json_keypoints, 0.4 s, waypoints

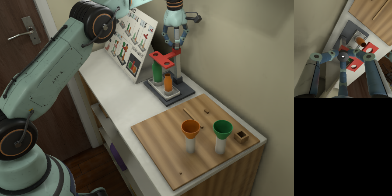R 617 171 207, -1 0 -100, -100 -3 1, 27, tips 0 -21 147, 19 11 146, -18 11 147. Base. Camera 115 -603 714, 31 70 -65, 87 -48 -11
{"arm": {"points": [617.7, 171.5, 327.2, 640.3, 171.8, 207.1, 593.6, 170.2, 207.4], "thumb": [0.0, -20.9, 146.6], "index": [18.6, 11.1, 146.5], "middle": [-18.5, 11.0, 146.9]}, "base": [0.0, 0.0, 0.000]}

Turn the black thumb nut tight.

{"arm": {"points": [617.8, 171.2, 326.8, 630.3, 164.5, 206.8, 603.4, 177.6, 206.9], "thumb": [0.0, -8.0, 140.0], "index": [1.0, 0.4, 136.8], "middle": [0.2, 0.2, 136.2]}}
